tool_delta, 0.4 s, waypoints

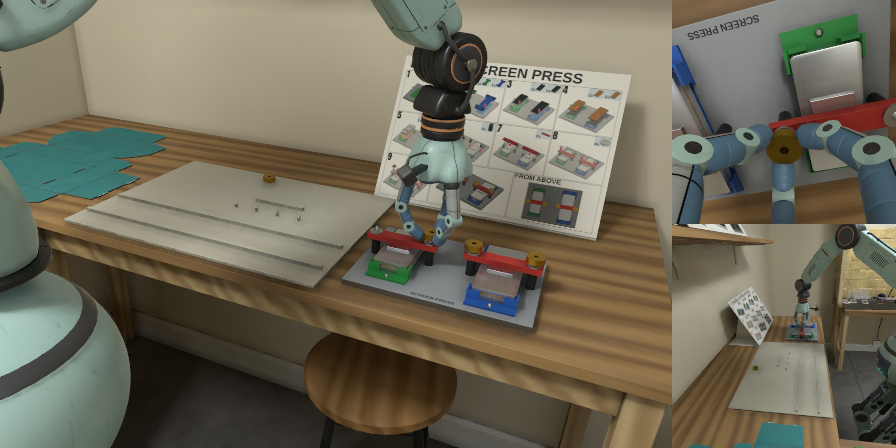R 154 356 738, 1 100 0, -38 0 93, 21, tips 0 -18 146, 16 10 146, -16 9 146. Base. Camera 424, 1 42 91, 100 -3 0

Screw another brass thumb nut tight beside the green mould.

R500500501500501604485t500510496i487494494m512492493 B500500500
